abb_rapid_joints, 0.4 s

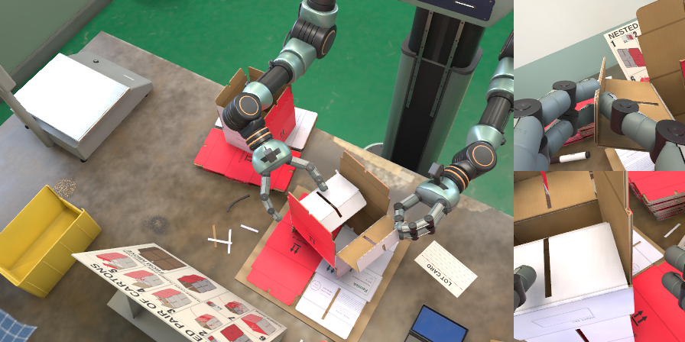R joints 9 5 93 62 -76 33, 550 -75 212, 34 81 -47, 87 -46 -16, 104, tips 0 -61 146, 12 60 147, -12 60 147. L joints -23 -7 109 102 -19 -43, 514 147 242, 96 -27 3, -23 -88 -41, 0, tips 0 6 144, 12 -8 146, -12 -6 146. Torso joints 893. Base. Camera 943 203 1151, -37 -37 -85, -55 83 -12
T_ROB_R: MoveAbsJ [9.5,5.1,93.3,61.9,-76.3,32.9], vmax, fine, tool0;
T_ROB_R: g_MoveTo 104.0;
T_ROB_R: Set_thumb [0.0,-61.2,145.6];
T_ROB_R: Set_index [11.5,59.7,146.7];
T_ROB_R: Set_middle [-11.5,60.0,146.5];
T_ROB_L: MoveAbsJ [-23.1,-6.6,109.2,102.1,-18.9,-42.9], vmax, fine, tool0;
T_ROB_L: g_MoveTo 0.0;
T_ROB_L: Set_thumb [0.0,5.8,144.2];
T_ROB_L: Set_index [11.5,-7.5,146.2];
T_ROB_L: Set_middle [-11.5,-6.4,146.4];
Set_torso [893.2];
Set_base [0.0,0.0,0.0];

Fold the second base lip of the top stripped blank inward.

T_ROB_R: MoveAbsJ [6.9,12.1,91.9,71.1,-75.5,24.1], vmax, fine, tool0;
T_ROB_R: g_MoveTo 103.7;
T_ROB_R: Set_thumb [0.0,-61.5,145.5];
T_ROB_R: Set_index [11.5,60.0,146.7];
T_ROB_R: Set_middle [-11.5,60.0,146.7];
T_ROB_L: MoveAbsJ [-23.5,-7.9,111.7,96.3,-18.6,-23.8], vmax, fine, tool0;
T_ROB_L: Set_thumb [0.0,-22.6,124.0];
T_ROB_L: Set_index [11.5,17.4,132.2];
T_ROB_L: Set_middle [-11.5,18.3,132.2];
Set_base [-0.2,0.0,0.0];
